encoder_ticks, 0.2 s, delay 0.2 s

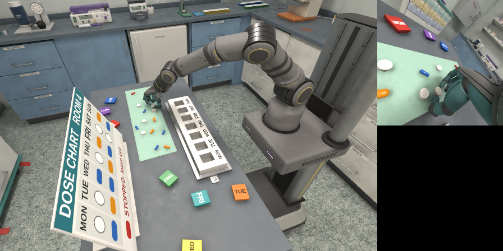R joints -8 40 -42 93 18 23 17, 543 -251 2, 0 0 -100, 64 -77 0, 14, tips 14 20 91, 14 56 91, 5 36 62. Torso joints 496. Base. Camera 607 486 536, -22 -71 -67, -95 31 -2
1961,2498,1574,3101,2254,2309,2236,14,14,20,91,14,56,91,5,36,62,496,0,0,2048

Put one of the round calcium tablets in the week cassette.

1963,2501,1577,3103,2256,2303,2236,5,15,26,91,16,48,91,5,36,62,496,0,0,2048
